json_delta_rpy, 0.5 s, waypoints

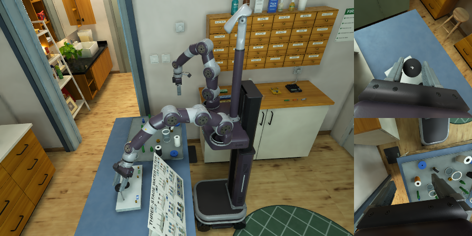R 301 -370 302, 0 0 -100, 0 100 0, 94. L 665 399 164, 40 48 -78, 76 -65 0, 48. Base. Camera 308 1108 1111, 1 -81 -59, -100 3 -6

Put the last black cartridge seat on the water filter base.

{"right": {"position": {"x": -0.1, "y": 0.1, "z": 0.0}}, "left": {"position": {"x": 0.8, "y": 0.0, "z": -61.5}, "grip": 0.47}, "base": {"forward": 0.2, "left": -0.2, "turn_left": 0.0}}
